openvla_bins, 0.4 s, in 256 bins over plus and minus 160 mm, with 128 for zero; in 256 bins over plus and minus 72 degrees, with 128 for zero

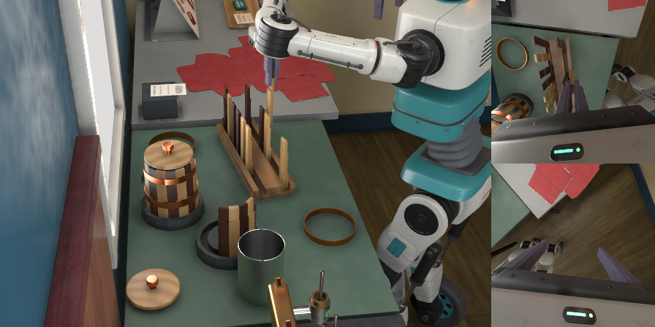R 460 -499 2123, 0 82 57, 62 -45 64, 128. L 74 -239 1889, -1 81 58, 93 -20 30, 7. Base. Camera 1130, 0 -82 -57

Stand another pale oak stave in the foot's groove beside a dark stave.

128 128 128 128 128 128 255 149 165 62 128 117 120 0 128 128 128
